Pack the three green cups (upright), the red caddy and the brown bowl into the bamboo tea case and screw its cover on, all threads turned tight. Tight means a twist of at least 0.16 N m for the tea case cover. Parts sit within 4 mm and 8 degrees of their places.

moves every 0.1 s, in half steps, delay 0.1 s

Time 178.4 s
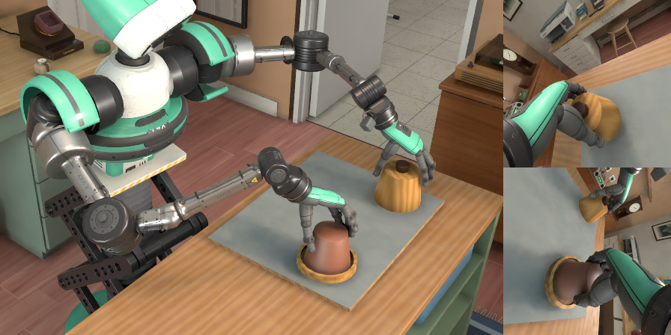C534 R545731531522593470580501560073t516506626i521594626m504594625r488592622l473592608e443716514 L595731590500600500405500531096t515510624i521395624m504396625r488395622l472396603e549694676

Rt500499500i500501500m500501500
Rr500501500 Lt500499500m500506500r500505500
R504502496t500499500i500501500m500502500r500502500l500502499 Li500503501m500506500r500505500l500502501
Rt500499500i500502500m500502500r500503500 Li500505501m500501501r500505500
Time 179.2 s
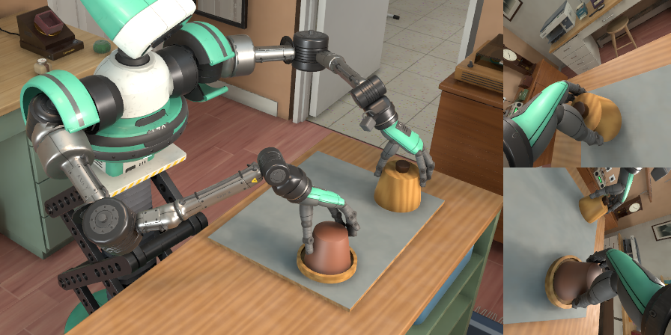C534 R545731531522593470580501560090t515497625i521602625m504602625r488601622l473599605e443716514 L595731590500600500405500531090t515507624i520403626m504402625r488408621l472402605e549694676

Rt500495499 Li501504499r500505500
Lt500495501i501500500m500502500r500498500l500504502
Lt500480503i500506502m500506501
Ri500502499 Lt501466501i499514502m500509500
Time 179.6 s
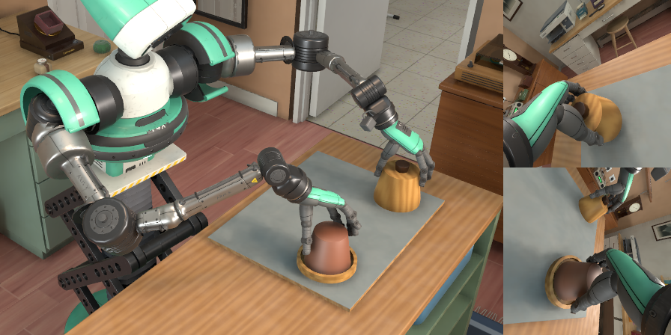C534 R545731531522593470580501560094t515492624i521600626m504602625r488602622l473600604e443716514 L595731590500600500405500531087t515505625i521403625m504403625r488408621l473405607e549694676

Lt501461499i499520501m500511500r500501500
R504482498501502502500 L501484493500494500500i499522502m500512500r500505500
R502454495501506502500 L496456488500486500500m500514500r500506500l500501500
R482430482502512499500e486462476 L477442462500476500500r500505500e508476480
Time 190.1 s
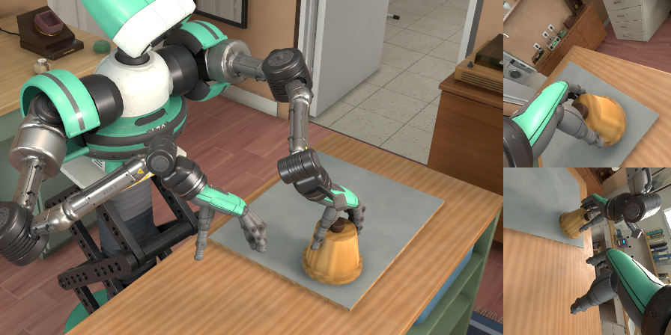C534 R495710497510594467596500528094t515492624i521598627m504602625r488602622l473600604e401710500 L552726530501600500416501446096t515511623i520405627m504395625r488395622l472397603e529674597

Lt500498501i500501501m500505501r500504500l500501500
L502504490t500501499i501496499m500506500r500505500l500501501
Li501495499
Lt500501500i500495499m500504500r500505500l500499500
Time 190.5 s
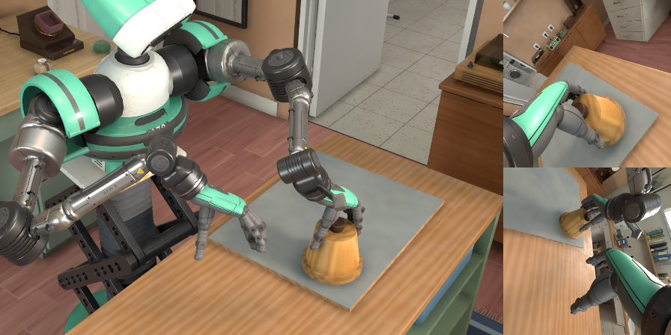C534 R495710497510594467596500528094t515492624i521598627m504602625r488602622l473600604e401710500 L551726529501600500416500446096t515512623i521402626m504401625r488399622l472398603e529674597

Lm500505500r500505500l500501500
Lm500505500r500505500
Lt500494502i500501500m500501500l500505502
Lt500479504i500508502m500503500l500504502
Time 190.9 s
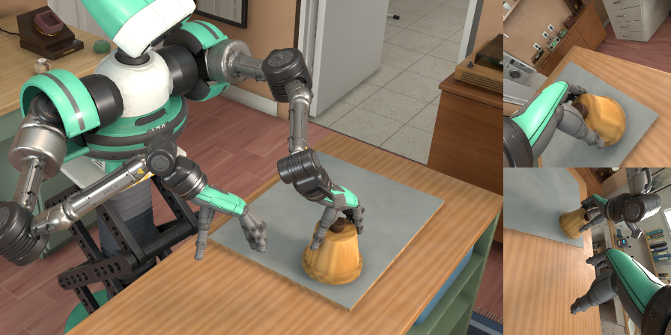C534 R495710497510594467596500528094t515492624i521598627m504602625r488602622l473600604e401710500 L552727530501600500416500446095t515511623i521399626m504403625r488405622l473402606e529674597

Lt501465504i500515503m500507500
Lt501462502i500518503m500511500
L506506495501506502500t500467501i499518502m500514500
L504510496500526500500i499519502m500515500
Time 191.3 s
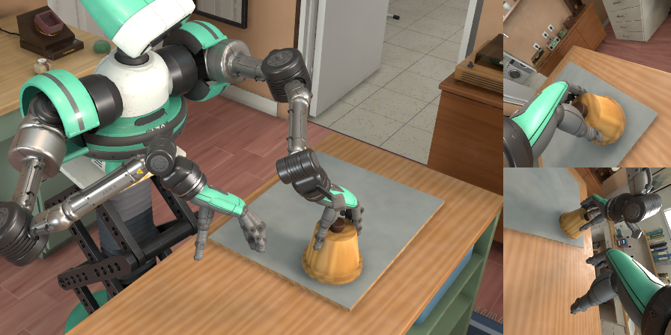C534 R495710497510594467596500528094t515492624i521598627m504602625r488602622l473600604e401710500 L551726529500600500415500447084t516502626i521403627m504403625r488405622l473405607e529674597

L504512496500550500500
L503514496498572501500e555458580
L503514496498588501500e559458596
L501514497500598500500e558468603
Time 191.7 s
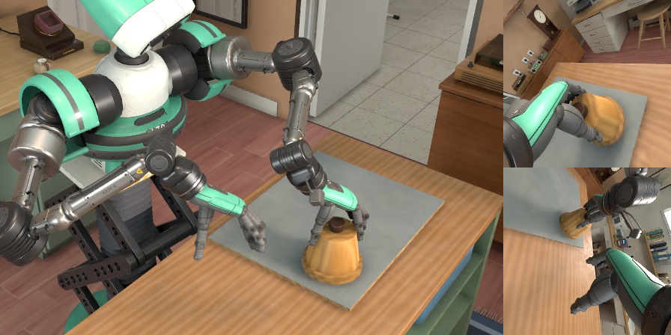C534 R495710498510594467596500528094t515492624i521598627m504602625r488602622l473600604e401710500 L551727529501600499400501492084t516502626i521404627m503403625r488405622l473405607e538670608

L502514499501602502500e554480605
L504514498501604502500t499467501i500516502e548490606
L504514500500604500500e542498606
L504512500498604501500e535506597
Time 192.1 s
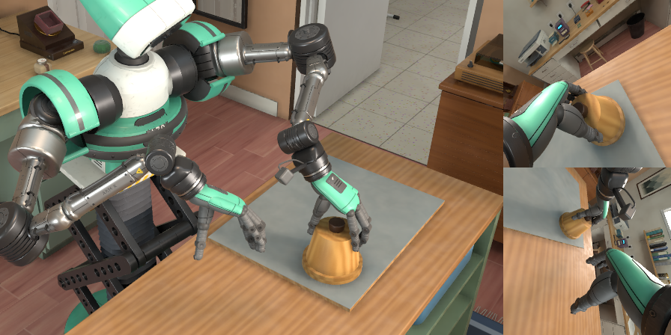C534 R495710498510594467596500528094t515492624i521598627m504602625r488602622l473600604e401710500 L549727529500600500421500562084t516503626i521404627m504404625r488405622l473405607e547670625

L504512500498602501500
L507512501498598501500
L509512500500596500500
L511512499500592500500
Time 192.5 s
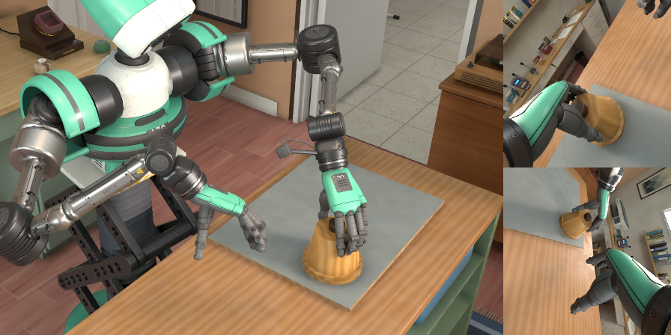C534 R495710498510594467596500528094t515492624i521598627m504602625r488602622l473600604e401710500 L549727530500600501482499598084t516502626i521404627m504403625r488405622l473405607e551677635

L510510497497590499500
L513510498498594501500
L514510497498598501500
L515510495498592501500
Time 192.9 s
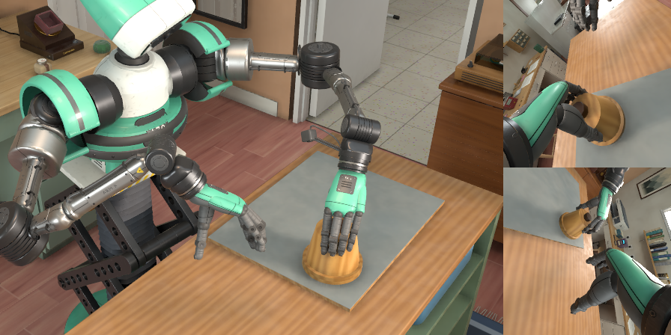C534 R495710498510594467596500528094t515492624i521598627m504602625r488602622l473600604e401710500 L549728531500600501547499588084t516502626i522404627m504403625r488405622l473405607e551686628

L514510493498578501500t497468500i498517501m501514499
L515512490498566501500
L516512487498562501500
L514510488498544501500
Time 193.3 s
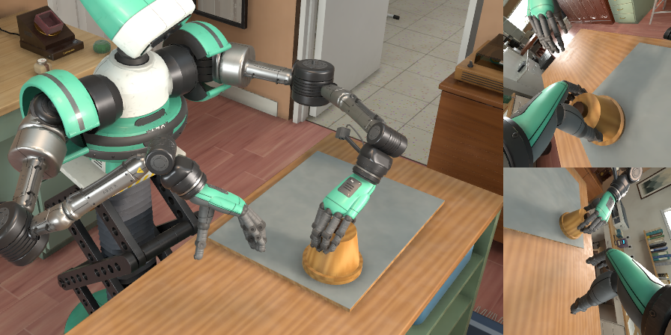C534 R495710498510594467596500528094t515492624i521598627m504602625r488602622l473600604e401710500 L550728532501600500585499553084t516502626i521403626m505403625r488405622l473405607e544689613

hold
hold
hold
L513510487t499480502i499511502m500510501
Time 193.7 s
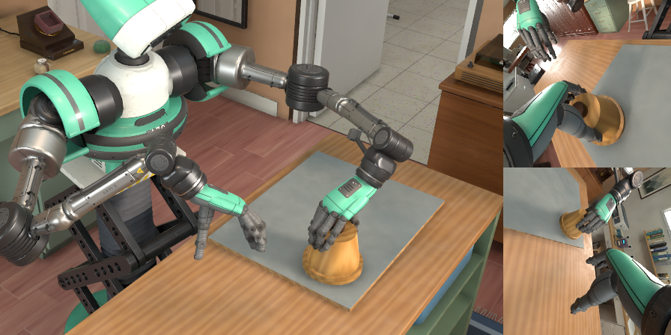C534 R495710498510594467596500528094t515492624i521598627m504602625r488602622l473600604e401710500 L550728532501600500589499546084t515502626i521404626m505403625r488405622l473405607e542689610

Lt500495501i500503501m500502501
Lt500501500i500499500m500499500r500499500
Lt500501500r500498500l500498499
Lt499501500i499499500m500499500r500497500
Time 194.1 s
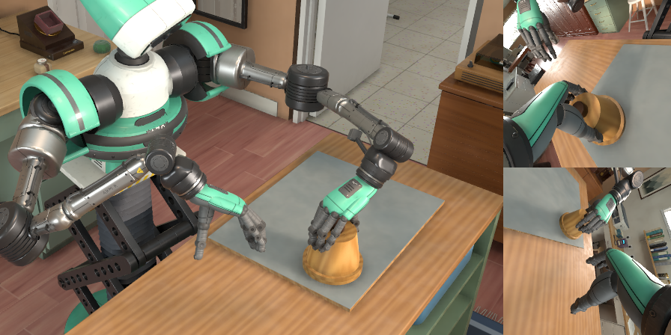C534 R495710498510594467596500528094t515492624i521598627m504602625r488602622l473600604e401710500 L550728531501600500589499546089t516504625i522401626m505400625r488404622l473404607e542689610

Lt500501500i499499500m500498500r500497500l500497499
Lt499501500i499499500m500497500r500497500l500497498
Lm500498500
Li500502501
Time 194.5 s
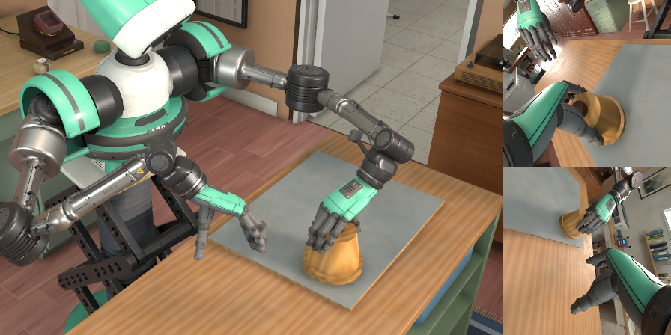C534 R495710497510594467596500528094t515492624i521598627m504602625r488602622l473600604e401710500 L550728531500600500589500546095t515507624i521397625m505398625r488401622l473402605e542689610

hold
L511502490500494500500t500499500i500503501
L509492491500474500500
L507486492501450502500i499503501e548480597
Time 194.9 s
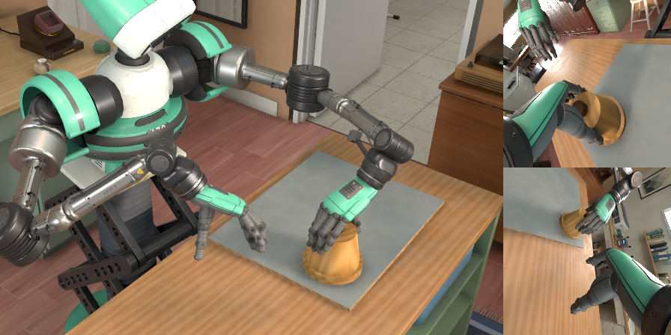C534 R495710497510594467596500528094t515492624i521598627m504602625r488602622l473600604e401710500 L550728531501600500585499553093t515506625i522398626m505398625r488401622l473401605e544689613

L504486496501426502500
L503492496501410502500
L502498495501402502500
L501500493499400503500e520450590
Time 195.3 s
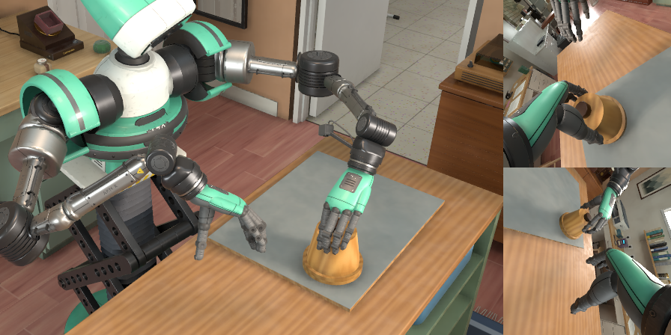C534 R495710498510594467596500528094t515492624i521598627m504602625r488602622l473600604e401710500 L550725531501600501539499592092t515506625i521400626m505398625r488401622l473401605e551685630

L501504493499402503500
L503504492499404503500
L503504492501404502500i499500500
L505502493501400502500i500499500e494464501
